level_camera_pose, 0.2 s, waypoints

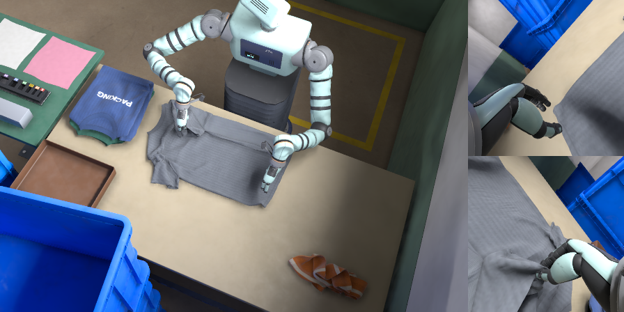R -134 1790 1093, 3 99 11, -21 11 -97, 0, tips 13 32 105, 18 40 105, 3 39 106. L 219 1768 819, 0 100 1, 38 -1 93, 36, tips 13 -15 105, 18 -63 106, 3 -63 105. Base. Camera 2671, 4 88 47, 100 -5 0
R466947523503599511479511403000t500500500i500500500m500500500 L555942455500600501538499593036t500500500i500500500m500500500 B500500500

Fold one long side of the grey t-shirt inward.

R464948518504599516479516404000t504532484i496479488m501488493 Li500499500
